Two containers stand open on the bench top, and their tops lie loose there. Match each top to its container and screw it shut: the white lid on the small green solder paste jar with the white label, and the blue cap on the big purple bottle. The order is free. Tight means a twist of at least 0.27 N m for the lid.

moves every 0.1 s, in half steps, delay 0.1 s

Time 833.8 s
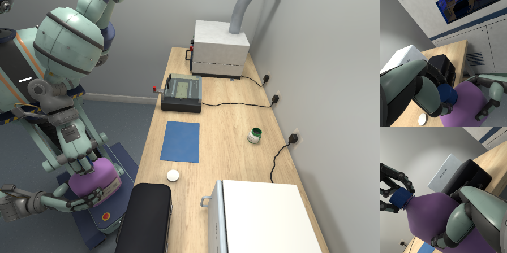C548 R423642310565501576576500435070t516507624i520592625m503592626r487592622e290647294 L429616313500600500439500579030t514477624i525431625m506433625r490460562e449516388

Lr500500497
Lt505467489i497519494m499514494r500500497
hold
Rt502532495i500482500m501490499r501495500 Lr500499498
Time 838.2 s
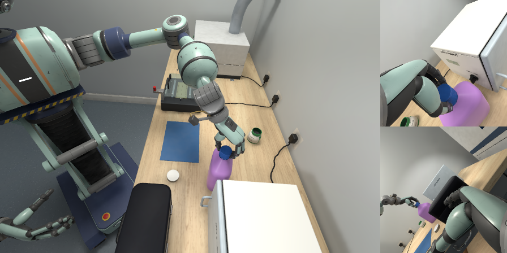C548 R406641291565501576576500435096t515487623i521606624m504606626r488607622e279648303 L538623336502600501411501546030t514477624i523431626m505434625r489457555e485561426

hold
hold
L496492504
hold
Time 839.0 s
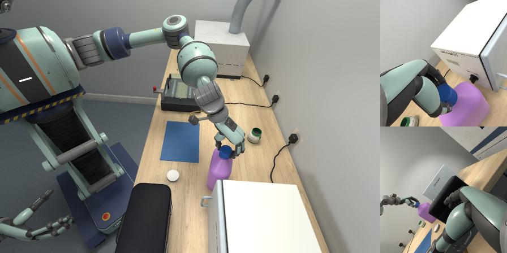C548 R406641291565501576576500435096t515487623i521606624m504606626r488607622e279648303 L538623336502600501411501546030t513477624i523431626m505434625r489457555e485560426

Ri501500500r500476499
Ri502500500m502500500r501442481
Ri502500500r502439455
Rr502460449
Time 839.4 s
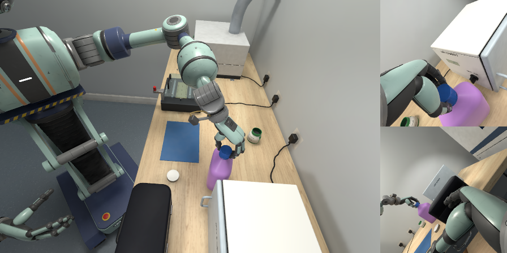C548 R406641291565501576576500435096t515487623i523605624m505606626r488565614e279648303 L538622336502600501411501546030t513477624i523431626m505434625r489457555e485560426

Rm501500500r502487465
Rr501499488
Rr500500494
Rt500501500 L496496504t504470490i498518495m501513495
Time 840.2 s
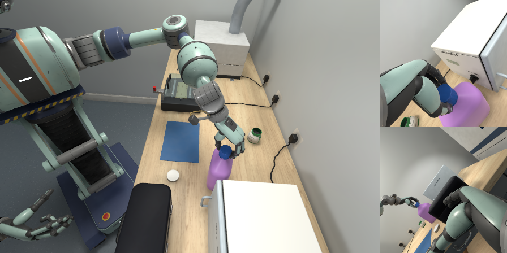C548 R406641291565501576576500435096t515488623i523605624m506606626r490540567e279648303 L538622337502600501411502546034t513480624i523429626m505432626r489457555e485560426

L496492502t500500499m500500499
L496488504498498500500t500502499i500497499m500497499
L498476508496494502500t501506499i500493499m500492499r500501504
L502462514494488504500t502508500i500490500m501488500r500501505
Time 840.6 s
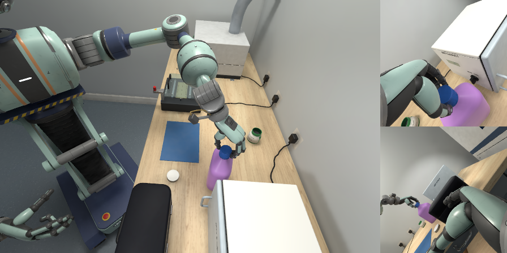C548 R406641291565501576576500435096t515488623i523605624m506606626r490540567e279648303 L538619337502600499410502544040t513482623i523426625m505428625r489457556e484560427

L510452530488480506500t502508501i500489501m502486500r500500506
L522452546484472506500t501508501i500490500m501489500r501501506e496494514
L534468564482470506500t500508501i500490500m501491500e496500524
L540488574482470506500t500509500i500490499m500492500r501502504
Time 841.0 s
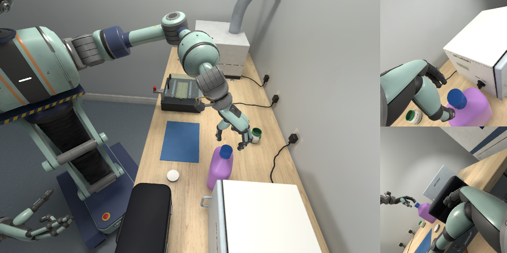C548 R406641291565500576576500435096t515488623i523605624m506606626r490540567e279648303 L541611343499600490405502530061t515491624i523415626m506415625r490458563e483559434

L540506578480468504500i500493500r500501502
L540516576480468504500i500498500
L540524572480468502500
L540526572480468500500
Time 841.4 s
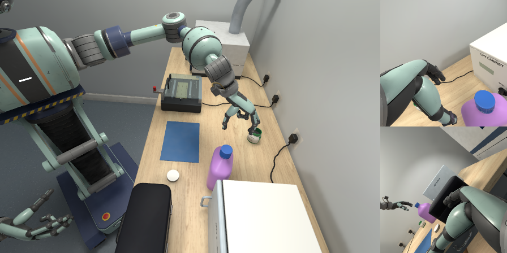C548 R406641291565501576576500435096t515488623i523605624m506606626r490540567e279648303 L551614359500597474400501505076t515499624i523407625m506408625r490460566e482565446

L536530570480468500500e498522518
L536532570480468500500e498520514
L536534568478468496500e498518512
L536538568478468496500
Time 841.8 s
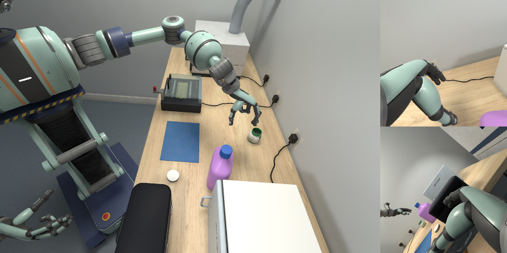C548 R406641291565501576576500435096t515488623i523605624m506606626r490540567e279648303 L558620371507592462401501484076t515499624i523408625m506408625r490460566e479571455

L536538566480468494500
L536540564480468494500
L536544562480468492500
L536546560480470492500
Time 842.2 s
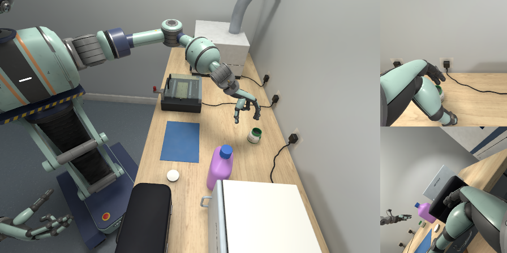C548 R406641291565501576576500435096t515488623i523605624m506606626r490540567e279648303 L567629384520585452407500462076t515499624i523408625m506408625r490460566e477576460

L536548558482470492500
L536548554482468490500
L536550550482468488500
L534552540484472490500
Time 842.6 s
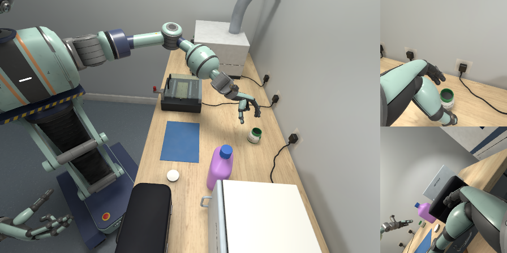C548 R406641291565501576576500435096t515488623i523605624m506606626r490540567e279648303 L577640397539575447420500440076t515499624i523408625m506408625r490460566e477580461

L532548524488478492500
L526540510494486494500
L512522502
hold
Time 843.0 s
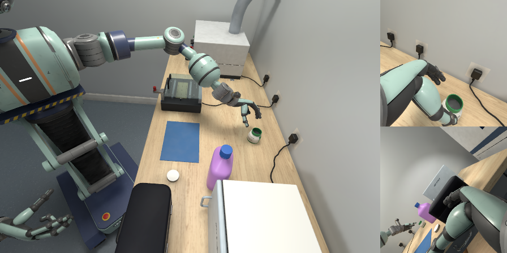C548 R406641291565501576576500435096t515488623i523605624m506606626r490540567e279648303 L583648400548571448426500432076t515499624i523408625m506408625r490460566e480582455

hold
hold
hold
L506512494t500499500m500501500
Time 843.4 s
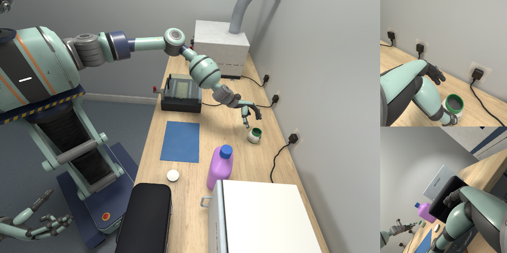C548 R406641291565501576576500435096t515488623i523605624m506606626r490540567e279648303 L583648400548571448427500432076t515499624i523408625m506408625r490460566e480582455

L512524486t500495500i500504500m500504500
L516532480498500502500t500494500m500505500
L516534480i500504500m500505500e522528432
L514530484t500498500i501500500m500501500e518534438
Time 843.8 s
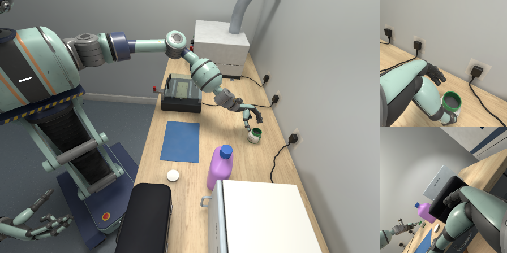C548 R406641291565501576576500435096t515488623i523605624m506606626r490540567e279648303 L586653396548571448426500432068t515494624i523411625m506412625r490460566e483585447

L510526488500498500500t500492500i500504500m500504500r500500499e514530442
L506520492t500499500i500501500m500501500r500500501e512526448
L504514492t500497500m500502500
Lt500503500i500501500m500499500r500500501
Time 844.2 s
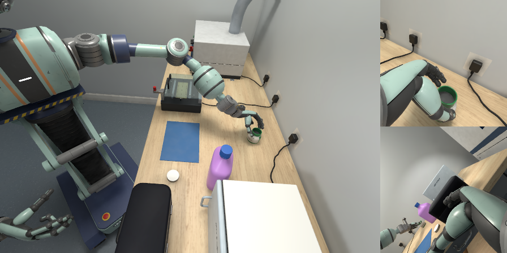C548 R406641291565501576576500435096t515488623i523605624m506606626r490540567e279648303 L589658394548571448427500432061t515490624i524413625m506415625r490460566e484589442

hold
hold
hold
L496498502
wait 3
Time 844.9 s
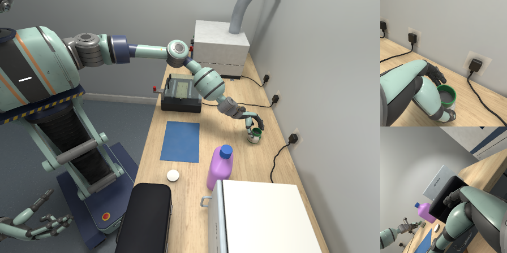C548 R406641291565501576576500435096t515488623i523605624m506606626r490540567e279648303 L590658393548571448427500432062t515492624i524414625m506414625r490460566e484589442

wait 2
Lt500498500i500501500m500502500
Lt500495500i500505500m500505500
Lt500491500i500508500m500508500
Lt500489500i500511500m500510500
Lt500489500i500511500m500511500
Lt500490500i500511500m500512500
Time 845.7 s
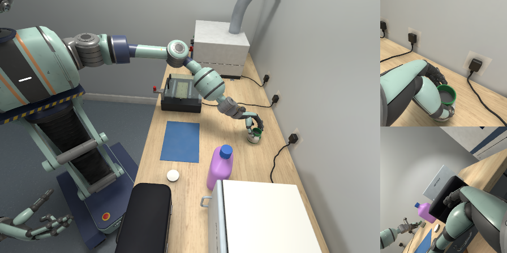C548 R406641291565501576576500435096t515488623i523605624m506606626r490540567e279648303 L590658393548571448427500432043t515483625i524426626m506423625r490460566e484589442

Lt500503500i500511500m500499500
Lt501492498i500503499m500504498r500500499
Lt502472493i498510497m500511496r500500497
Lt504455484i497517494m499520493
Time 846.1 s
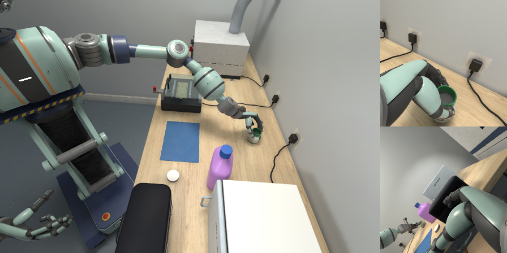C548 R406641291565501576576500435096t515488623i523605624m506606626r490540567e279648303 L590658393548571448427500432041t515483624i524429626m506425625r490460565e484589441

Lt505453482i497520493m499521492r500500497
Lt505454481i498523492m499524491r500500497
hold
Lr500500497
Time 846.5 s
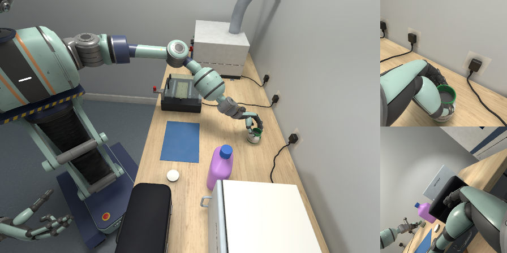C548 R406641291565501576576500435096t515488623i523605624m506606626r490540567e279648303 L590658393548571448427500432039t516481624i524429625m507425625r490460561e484589441

Lr500500497
hold
Lt503455481r500499497
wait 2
Lr500499499
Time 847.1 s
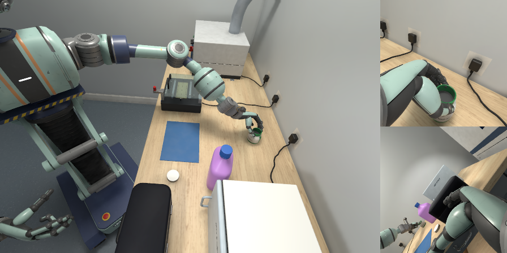C548 R406641291565501576576500435096t515488623i523605624m506606626r490540567e279648303 L590658393548571448427500432039t516481624i525429625m507425625r490458556e484589441

hold
hold
Lr500499499
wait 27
Lt502455481m499523492
hold
hold
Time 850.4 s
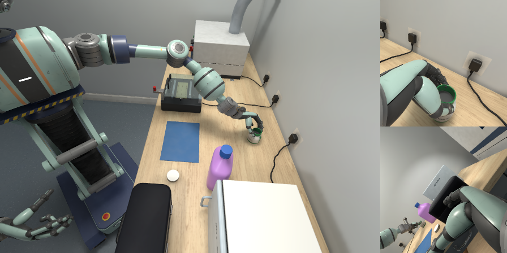C548 R406641291565501576576500435096t515488623i523605624m506606626r490540567e279648303 L590658393548571448427500432039t515481624i525429625m507425625r490457556e484589441

hold
hold
hold
hold
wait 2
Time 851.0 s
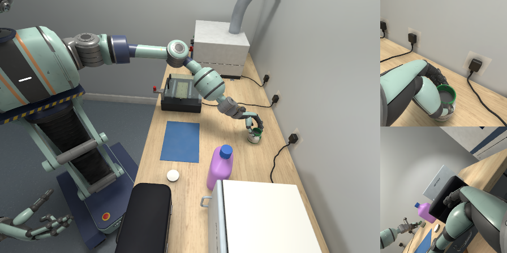C548 R406641291565501576576500435096t515488623i523605624m506606626r490540567e279648303 L590658393548571448427500432039t515481624i525429625m507425625r490457556e484589441

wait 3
Rt500504502i500499501 L494498502
Rt500505502i500495502m500496500 L492488502500502500500
Ri500495501 L488474502500504500500
Rm500496500 L478458500500508498500t506455481i496523492m498525491
Rt500503501i500499500m500499500r500500499 L462448496498514498500
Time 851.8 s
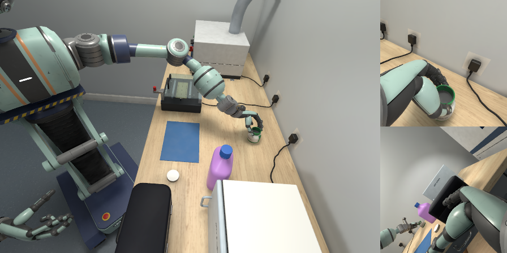C548 R407641291565501576576500435092t515493625i523597627m506602626r490540567e279648303 L587654393546571447424500435038t511480624i524429625m507424626r490457556e483587445

Rt500512502i500498500m500496500r500501498 L442444494498520498500
Rt500500499i501504499m500498500r501500500 L428446492500524500500t509456482
Rt500503501i501504499m500497500r501500500 L416452486500528500500
Rt500511501i500499500m500493500r500500498 L408456480500532500500
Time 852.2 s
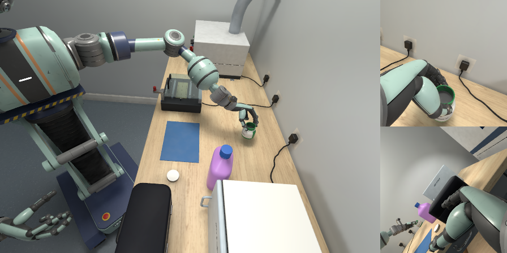C548 R406641291565501576576500435086t515497625i523598627m506600626r490540566e279648303 L574646390538571440415500447038t513480624i523429625m506425626r490457556e477583460

Rt500496499i500503499m500501500r499500500 L402460478500532498500
Rr500500501 L400462476500532498500
Rr500500502 L398466472498532500500
L400468470498532500500
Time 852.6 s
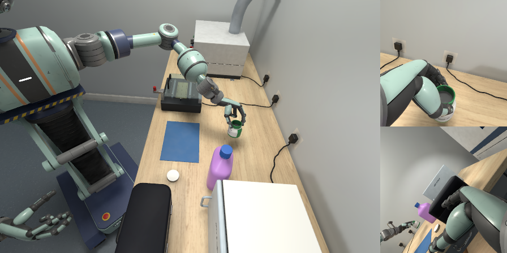C548 R406641291565501576576500435089t515495625i523597627m506600626r490540566e279648303 L553639384524571433406500467038t514481624i523429625m506425626r490457556e469583473

L400472468500532500500
L400474468500532500500
L400476466500532502500
L404476464500532500500
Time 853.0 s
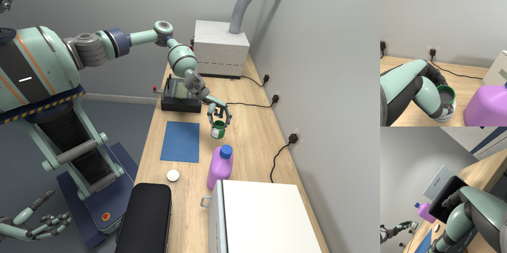C548 R406641291565501576576500435090t515494624i523597627m506600626r490540566e279648303 L532635377508571430401500488038t514481624i523429625m506425626r490457556e463583480

L402478460500532500500e502504496
L402478460498532500500e504506492
L402480458498532500500e510504488
L404478456500532500500e520498480
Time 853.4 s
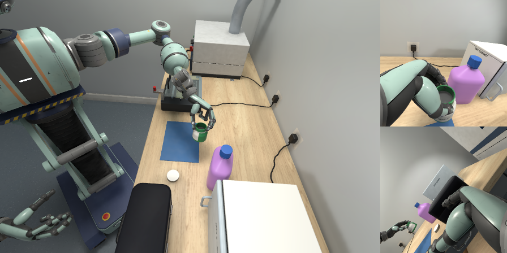C548 R406641291565501576576500435090t515494624i523597627m506600626r490540566e279648303 L509630366490571430401501514038t515481624i523429625m506425626r490457556e461584482

L406482456500532502500
L406482454500532502500
L406482452500532500500
L406482450500532500500
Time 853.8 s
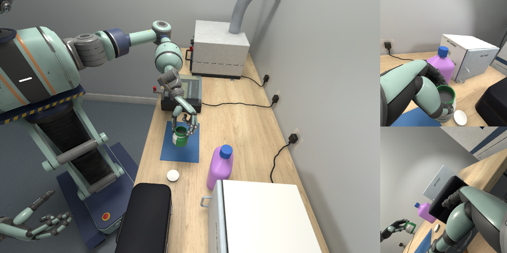C548 R406641291565501576576500435090t515494624i523597627m506600626r490540566e279648303 L492628357476571434406500534038t515481624i523429625m506425626r490457556e463583480

L408482450500530500500
L410482448498530500500
L410484446498532500500
R500496502 L410484444500532500500
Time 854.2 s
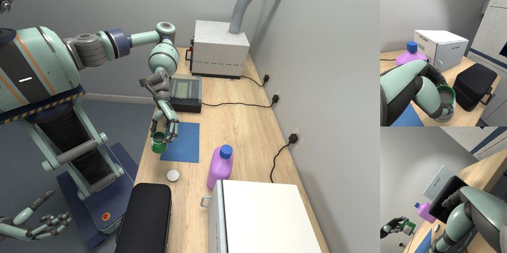C548 R406641291565501576576500435090t515494624i523597627m506600626r490540566e279648303 L471625345461571441417500556038t515481624i523429625m506425626r490457556e470582472

R510486508500498500500e518506490 L410484442500530500500e556484412
R522472512500496500500e534500470 L410484440500530502500
R532462518500494500500e542494458 L414482438498532502500
R538458518500494500500e546492454 L414486438500532500500
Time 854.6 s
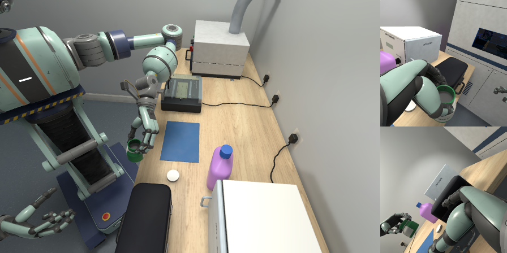C548 R412635294562500578578500438090t515494624i523597627m506600626r490540566e282647299 L452622332448570452432500573038t515481624i523429625m506425626r490457556e480579456

R534460518e546494460 L416484436500530500500
R526468514500496498500e542496468 L418486436500530500500
R514480510e532500480 L426486442498526500500
Re522502492 L436486448498522500500
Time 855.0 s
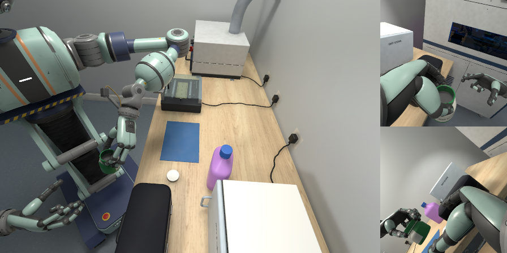C548 R417630296560500580580500440090t515494624i523597627m506600626r490540566e288645292 L438620320441571462446500584038t515481624i523429625m506425626r490457556e486575434

L448490458500516502500
L460490468
L476494484500502500500
hold
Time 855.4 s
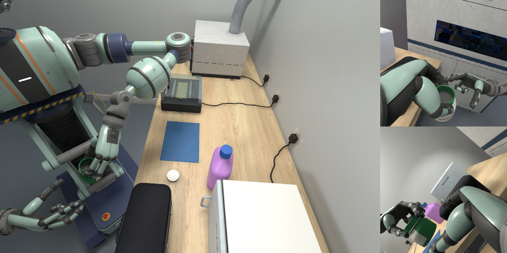C548 R417630296560500580580500440090t515494624i523597627m506600626r490540566e288645292 L430619313438571467453499588038t515481624i523429625m506426626r490457556e487574422

L498496504498500500500
hold
hold
L496498502
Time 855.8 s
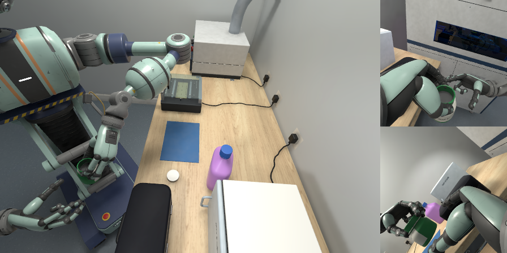C548 R417630296560500580580500440090t515494624i523597627m506600626r490540566e288645292 L430619313438571466453500588038t515481624i523429625m506426626r490457556e487574423

hold
R500492510498500504500t500504500m500497500
R504482522496500512500t500505500i500500499m500496500
R512478534494500516500t500505500i500496499m500496500
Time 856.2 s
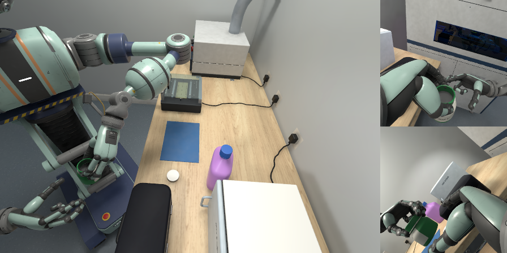C548 R417629298560503580580502440086t515497624i523597627m506598626r490540566e287641288 L430619313438571466453500588038t515481624i523429625m506426626r490457556e487575422

R518480542494502514500t500503500m500496500
R526488548496502510500t500505501i500505499m500498500
R530494548t500521501i500499501m500490500r500500497
R528500546t500501500i501501499m500498500r500500499
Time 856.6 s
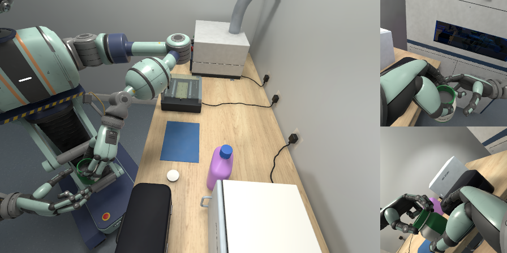C548 R424627308560510579579506439069t515509626i523596627m506591626r490540565e292639284 L430619313438571466453500588038t515481624i523429625m506426626r490457556e487575422

R524502540t500496499i500499499r500500501
R516502528i501500498r500500502
R506500514i500499499r500500501
hold
